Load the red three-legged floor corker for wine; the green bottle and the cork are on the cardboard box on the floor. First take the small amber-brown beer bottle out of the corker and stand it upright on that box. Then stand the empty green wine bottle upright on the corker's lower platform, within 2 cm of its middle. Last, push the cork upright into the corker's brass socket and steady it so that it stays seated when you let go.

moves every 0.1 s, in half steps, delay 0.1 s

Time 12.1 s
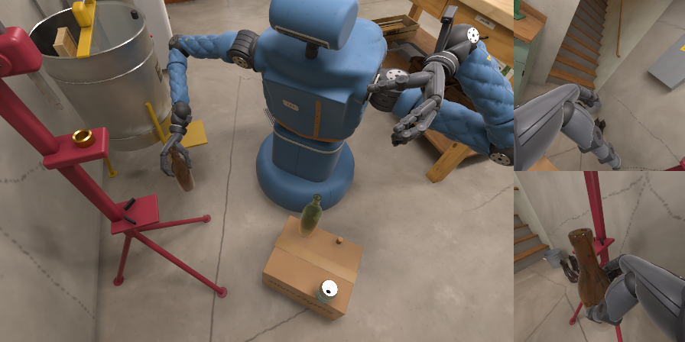C554 R431700397541570441418500443051t517513623i527581624m506580625r485572621e425645514 L567587351407533484480490597096t517513622i529394623m506393625r482393621e656620356

R580544463500480500500e539612471
R588544457498480499500e550616462
R589542454498482499500e555608453
R590538452500484500500
R588536449500486500500
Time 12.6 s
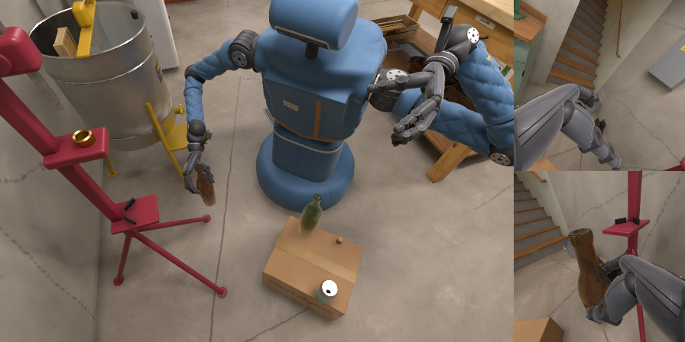C554 R451712388550569448428500431051t517513623i527581624m506580625r485572621e436675506 L567587351407533484480490597096t517513622i529394624m506393625r482393621e656620356

R588534449500488500500
R587532447500488500500
R587530447500488500500
R588530445500490500500
R588530445500490500500
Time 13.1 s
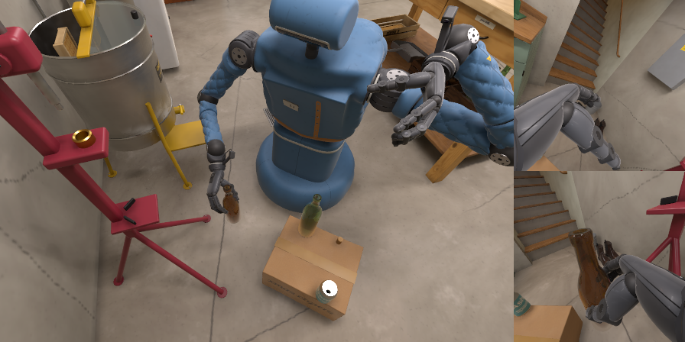C554 R478724372557570456439500421051t517513623i527581624m506580625r485572621e449692489 L567587351407533484480490597096t517513622i529394624m506393625r482393621e656620356

R588528445498490499500e569540437
R587528447498490499500e589542441
R587530447500488500500e599538442
R586530444500488500500e600528440
R588528445500490500500e598516438
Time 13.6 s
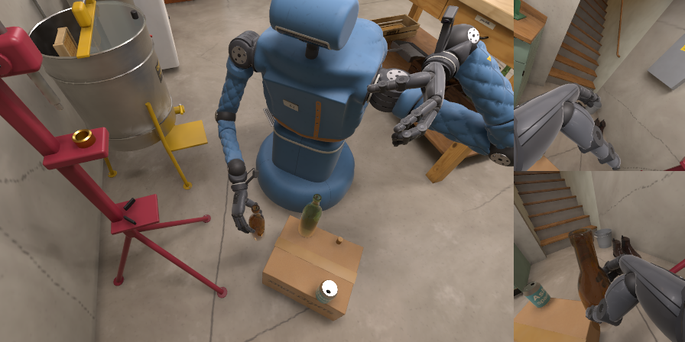C554 R502733356561569462447500415051t517513623i527581624m506580625r485572621e470703472 L567587351407533484480490597096t517513622i529394624m506393625r482393621e656620356

R588530445499490502500e594504438
R587530447500490500500e583496435
R582532449498490499500e558488433
R569538455498492499500e528482433
R551542466500494500500e502480437
